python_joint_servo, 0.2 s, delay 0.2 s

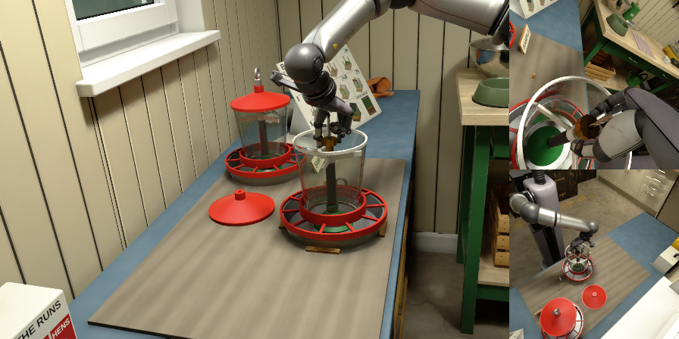R joints 114 8 58 85 119 100 15, 454 -29 210, 16 -3 -99, -62 -78 -8, 24, tips 12 14 104, 12 64 105, 6 37 62, -8 34 55. Torso joints 819. Base. Camera 256 930 569, 33 -86 -39, -94 -32 -10
arm.servo_j([1.993, 0.143, 1.015, 1.483, 2.075, 1.749, 0.270])
arm.gripper.move(0.024)
arm.move_thumb(0.012, 0.014, 0.104)
arm.move_index(0.012, 0.064, 0.105)
arm.move_middle(0.006, 0.037, 0.062)
arm.move_ring(-0.008, 0.034, 0.055)
torso.move(0.819)
base.move(0.000, 0.000, 0.000)

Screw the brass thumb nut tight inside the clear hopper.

arm.servo_j([2.122, 0.287, 1.010, 1.928, 1.596, 1.526, -0.374])
arm.move_ring(-0.008, 0.033, 0.055)
